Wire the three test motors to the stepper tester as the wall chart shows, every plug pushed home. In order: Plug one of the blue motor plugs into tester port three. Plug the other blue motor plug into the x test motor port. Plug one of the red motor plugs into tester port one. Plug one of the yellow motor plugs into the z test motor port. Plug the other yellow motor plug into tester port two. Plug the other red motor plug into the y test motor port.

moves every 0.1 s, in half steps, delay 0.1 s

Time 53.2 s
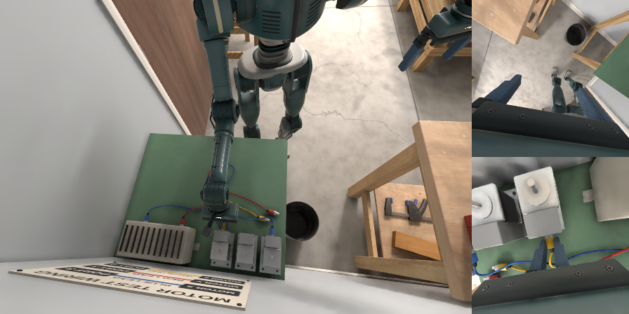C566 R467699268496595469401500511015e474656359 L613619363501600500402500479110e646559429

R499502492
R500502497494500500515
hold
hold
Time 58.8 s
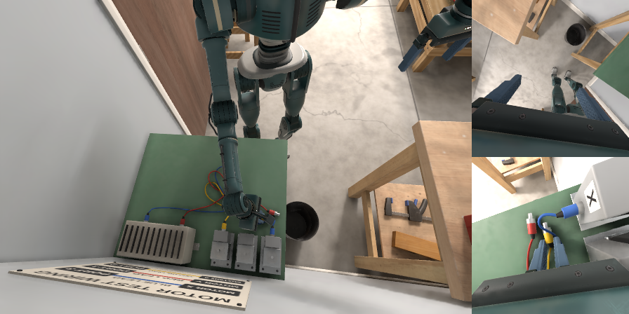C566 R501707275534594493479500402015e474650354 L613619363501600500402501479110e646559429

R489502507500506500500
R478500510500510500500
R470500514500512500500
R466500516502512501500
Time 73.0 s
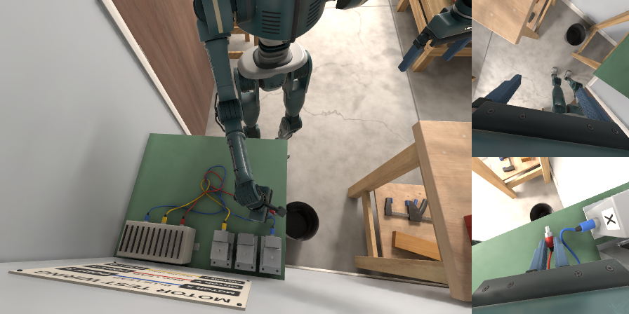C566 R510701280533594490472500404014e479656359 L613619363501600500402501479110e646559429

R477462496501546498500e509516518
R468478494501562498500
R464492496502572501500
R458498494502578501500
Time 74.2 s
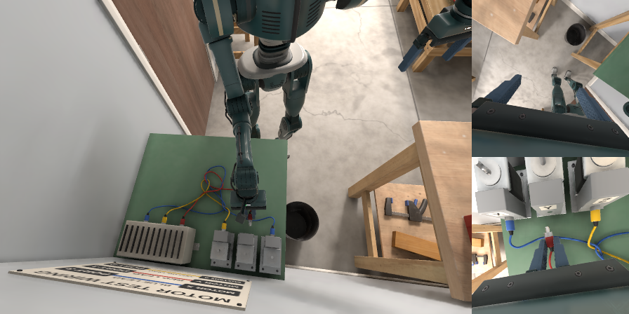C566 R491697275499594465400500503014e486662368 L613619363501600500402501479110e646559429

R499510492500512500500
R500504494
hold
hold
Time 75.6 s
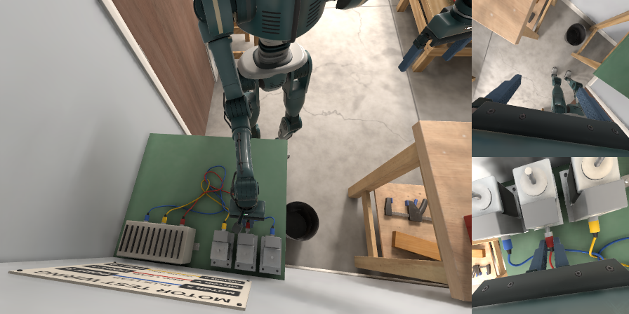C566 R489699268496594466401500511014e486657362 L613619363501600500402501479110e646559429

R497498479
R496496476
R496498476
R497502479
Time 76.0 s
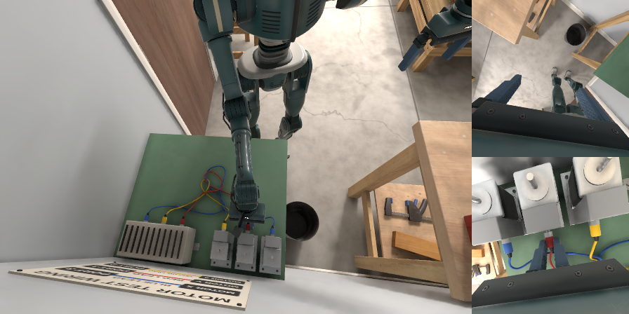C566 R489699267496594467401500511014e485654359 L613619363501600500402500479110e646559429

R497500482
R497500485
R498498493
R499498504
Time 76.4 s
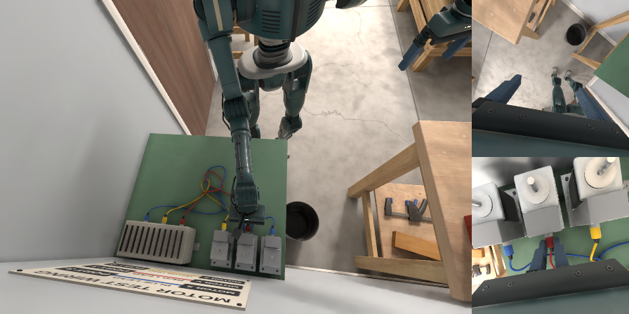C566 R489699266496595468401500511014e485653358 L613619363501600500402500479110e646559429

R499498507
hold
hold
R500500494
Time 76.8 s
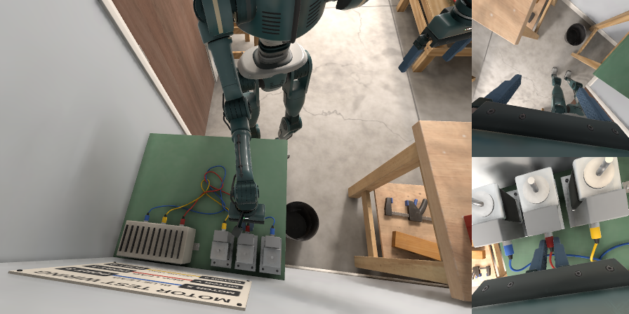C566 R489699266496594465401500511014e485656360 L613619362501600500402501479110e646559429

R499500486
R497500485
R497500487
R498500493
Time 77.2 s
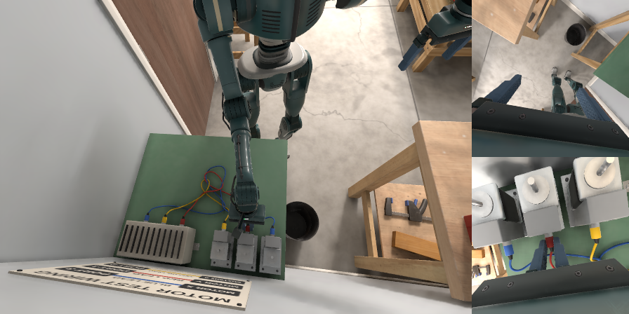C566 R489699266496594467401500511014e485653358 L613619363501600500402500479110e646559429

R498500496496500499516
R498500499497500500500
hold
hold
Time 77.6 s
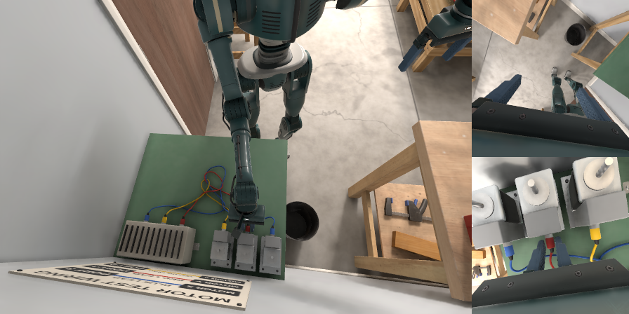C566 R488699265496594466401500511025e485654359 L613619362501600500402501479110e646559429

hold
R500490503
R500478506
R499460517
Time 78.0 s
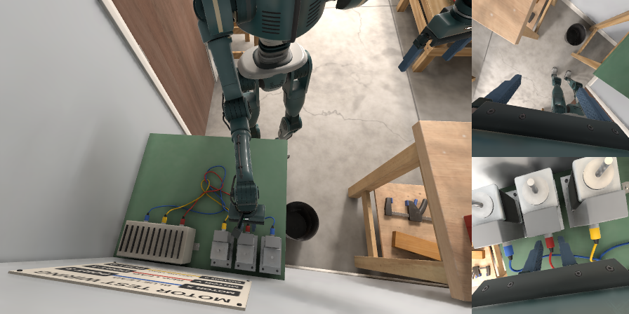C566 R488698266496594466401500511030e485655359 L613619362501600500402501479110e646559429

R494448532500500500504
R485440552
R475438570500500500507e508532540
R464442590
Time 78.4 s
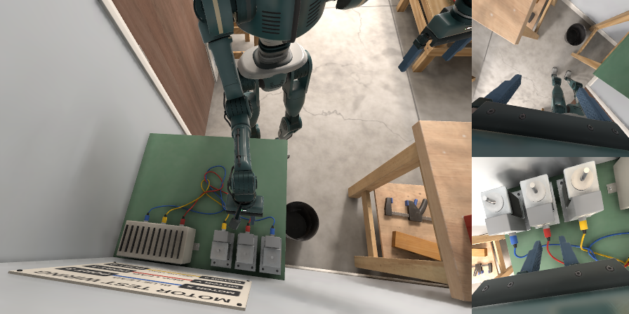C566 R487688272496594465401500511034e486658363 L613619363501600500402501479110e646559429

R456448602503500500505
R455454606503500500500
R455454606502500501504
R459456596e501522540
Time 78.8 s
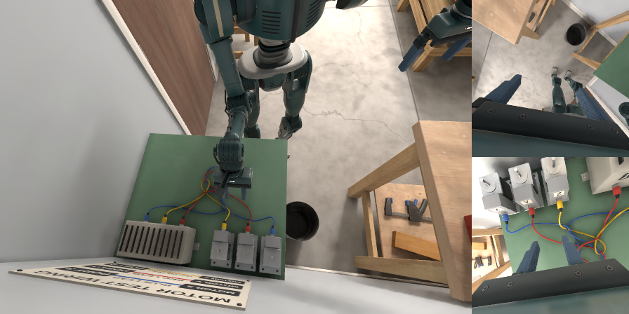C566 R479677292496594465401500511045e486666374 L613619363501600500402501479110e646559429

R463462581e555500528
R478478552e568488515
R492492525e542490506
hold
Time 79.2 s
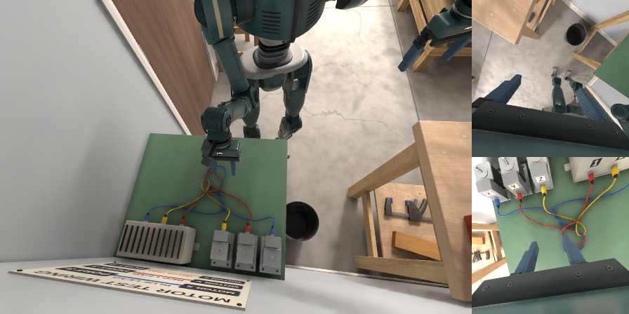C566 R472669308496593465401500511049e493668381 L613619363501600500402501479110e646559429

hold
hold
hold
hold
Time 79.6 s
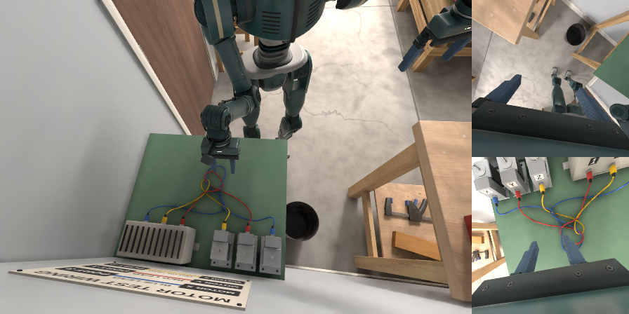C566 R472669309496594465401499511049e494667381 L613619363501600500402501479110e646559429

hold
hold
hold
hold
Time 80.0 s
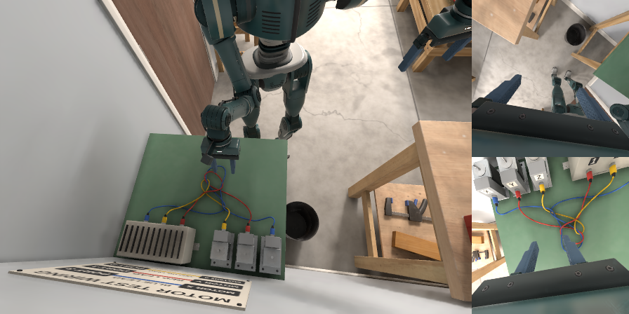C566 R472669309496594466401499511049e494667381 L613619363501600500402501479110e646559429

hold
hold
hold
hold
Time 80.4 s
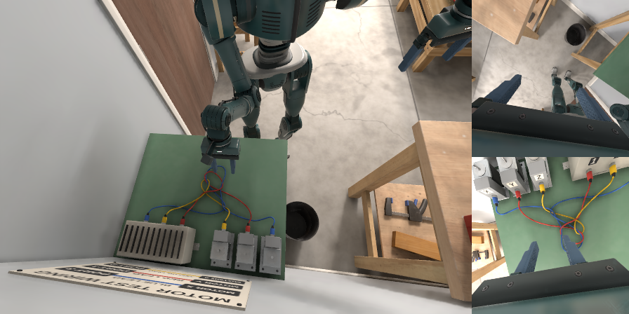C566 R472669309496594466401499511049e494667381 L613619363501600500402501479110e646559429

done
